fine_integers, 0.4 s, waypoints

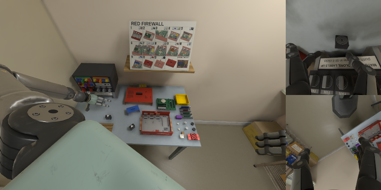R 384 -270 1329, 0 0 -100, 0 100 0, 126, tips 0 -75 145, 23 74 147, 0 74 147, -23 74 147. L 358 658 937, 50 13 -85, -25 97 0, 67, tips 0 44 145, 23 -98 133, 0 -41 147, -23 -102 130. Base. Camera 117 45 1655, 53 36 -76, 56 -83 0
38352,-27041,132926,-2,-31374,6,12610,0,-7532,14508,2303,7365,14673,0,7365,14673,-2303,7365,14673,35809,65820,93721,-3315,25743,926,6689,0,4388,14482,2303,-9762,13350,0,-4072,14668,-2303,-10223,12958,0,0,0

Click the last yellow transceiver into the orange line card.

38378,-27012,132920,-3,-31379,3,12610,0,-7528,14510,2303,7360,14675,0,7360,14675,-2303,7360,14675,35431,68330,90966,-3223,25962,885,5636,0,3734,14474,2303,-10262,12950,0,-3286,14641,-2303,-10223,12858,2,6,-4
